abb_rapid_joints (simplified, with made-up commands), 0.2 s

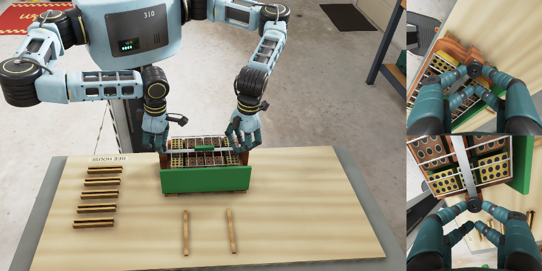R joints 92 31 -98 110 -90 86 -63, 403 -77 991, -4 -6 -100, 78 -63 0, 19, tips 18 -17 130, 19 18 131, -19 8 127, -19 -8 128. L joints 90 37 -96 89 -88 80 65, 523 146 989, 2 -7 -100, 97 24 0, 18, tips 19 17 130, 19 -17 130, -19 -6 127, -19 7 127. Torso joints 760. Base. Camera 1101 -291 1681, -65 35 -67, 47 88 0
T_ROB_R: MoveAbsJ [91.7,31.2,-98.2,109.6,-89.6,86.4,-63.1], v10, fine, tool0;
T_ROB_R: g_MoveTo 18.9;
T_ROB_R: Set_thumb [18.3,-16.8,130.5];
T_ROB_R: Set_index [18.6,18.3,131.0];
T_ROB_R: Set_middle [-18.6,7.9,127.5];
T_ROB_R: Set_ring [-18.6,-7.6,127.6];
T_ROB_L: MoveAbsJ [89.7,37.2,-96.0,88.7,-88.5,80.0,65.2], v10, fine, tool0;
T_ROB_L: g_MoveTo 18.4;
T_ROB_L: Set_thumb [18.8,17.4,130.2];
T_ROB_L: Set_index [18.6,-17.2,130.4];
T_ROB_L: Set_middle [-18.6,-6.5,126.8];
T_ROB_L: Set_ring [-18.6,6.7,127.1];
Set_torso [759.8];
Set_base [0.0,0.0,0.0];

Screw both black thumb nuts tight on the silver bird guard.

T_ROB_R: MoveAbsJ [90.6,31.2,-96.9,109.4,-87.8,85.7,-29.4], v50, fine, tool0;
T_ROB_R: g_MoveTo 4.6;
T_ROB_R: Set_thumb [18.3,-13.2,129.4];
T_ROB_R: Set_index [18.6,11.8,129.0];
T_ROB_R: Set_middle [-18.6,13.0,129.5];
T_ROB_R: Set_ring [-18.6,-12.7,129.6];
T_ROB_L: MoveAbsJ [89.0,37.8,-95.0,89.2,-86.7,81.8,30.9], v40, fine, tool0;
T_ROB_L: g_MoveTo 3.2;
T_ROB_L: Set_thumb [18.8,9.9,128.2];
T_ROB_L: Set_index [18.6,-6.2,126.9];
T_ROB_L: Set_middle [-18.6,-7.0,127.8];
T_ROB_L: Set_ring [-18.6,7.6,127.1];
Set_base [0.0,-0.3,0.0];
